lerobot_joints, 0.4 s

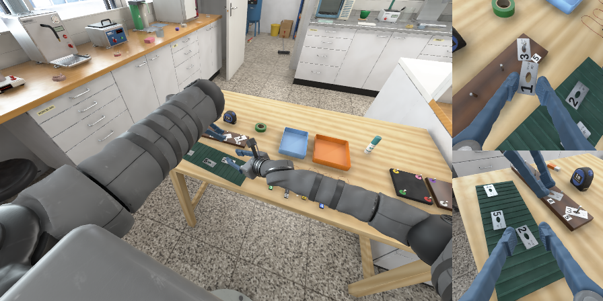R joints 66 12 -94 89 34 -32 -140, 567 215 76, 44 76 -49, 90 -38 22, 38. L joints 92 -5 124 70 -35 -100 83, 677 331 67, 40 -57 -72, -82 -57 0, 28. Camera 93 34 628, 64 29 -71, 42 -91 0
{"right_j1.pos": 65.7, "right_j2.pos": 12.4, "right_j3.pos": -94.2, "right_j4.pos": 89.2, "right_j5.pos": 34.0, "right_j6.pos": -31.5, "right_j7.pos": -139.8, "right_grip.pos": 31, "left_j1.pos": 91.8, "left_j2.pos": -4.7, "left_j3.pos": 124.2, "left_j4.pos": 69.6, "left_j5.pos": -34.7, "left_j6.pos": -100.4, "left_j7.pos": 82.5, "left_grip.pos": 23}

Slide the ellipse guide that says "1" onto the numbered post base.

{"right_j1.pos": 65.7, "right_j2.pos": 12.4, "right_j3.pos": -94.2, "right_j4.pos": 89.2, "right_j5.pos": 34.1, "right_j6.pos": -31.5, "right_j7.pos": -139.8, "right_grip.pos": 31, "left_j1.pos": 93.5, "left_j2.pos": -10.4, "left_j3.pos": 125.5, "left_j4.pos": 77.3, "left_j5.pos": -32.1, "left_j6.pos": -91.9, "left_j7.pos": 83.2, "left_grip.pos": 15}
